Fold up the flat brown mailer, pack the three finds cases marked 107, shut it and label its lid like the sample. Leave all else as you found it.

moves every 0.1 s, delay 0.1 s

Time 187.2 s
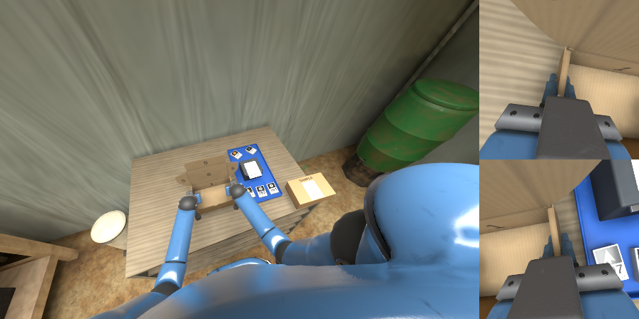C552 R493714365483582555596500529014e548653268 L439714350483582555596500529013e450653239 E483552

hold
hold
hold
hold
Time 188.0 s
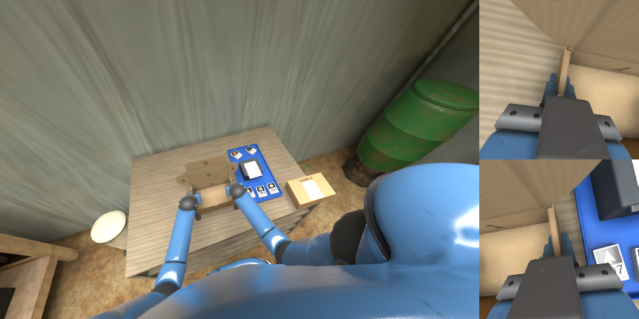C552 R493715365483582555596500529014e547653268 L439715349483582555596500529013e450653239 E483552

R500506500 L500506500
hold
hold
R500504500501500500523 L500503500501500500523
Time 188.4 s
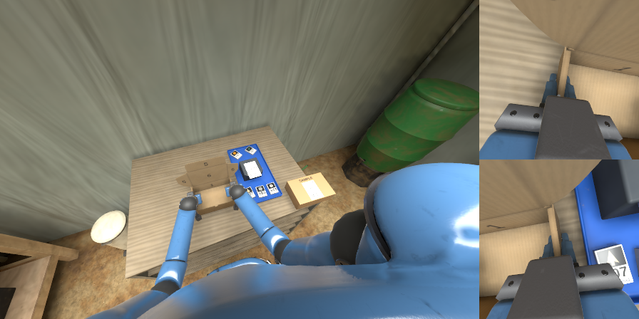C552 R493717365483582554596500529014e546653269 L439717350484583554596500529013e450653240 E483552

hold
R500503500 L500502500502500501500
hold
hold
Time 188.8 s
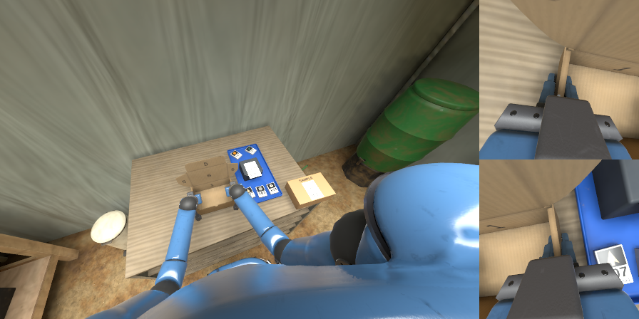C552 R493717365483583554596500529019e546653269 L439717350484583554596500529027e450653240 E483552

hold
R500500500 L500500499
R500484500 L500484499
R500466500 L500466500
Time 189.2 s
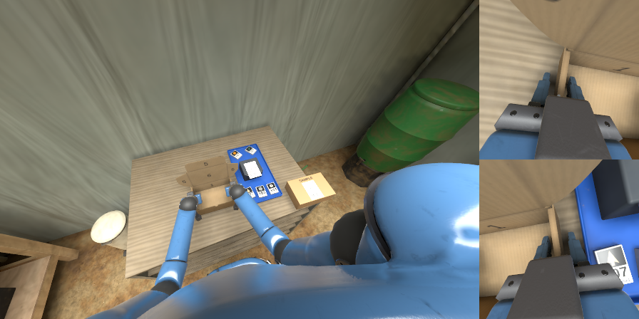C552 R493717365483582554596500529037e546653268 L439717350483583554596500529036e450653239 E483552

R500456499 L500456500
R500458499 L500458499
R500474499 L500475499
hold
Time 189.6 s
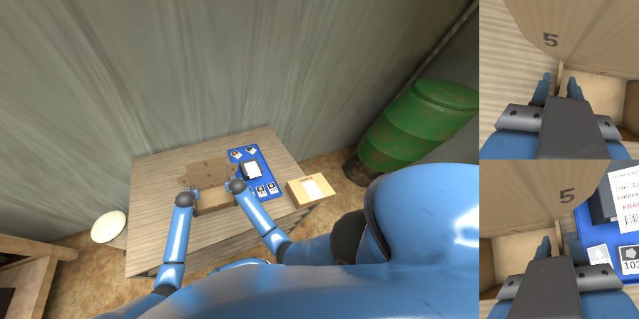C552 R493700365483582555596500529037e548653266 L439700349483582555596500529036e450653237 E483552

L500500501
hold
hold
hold
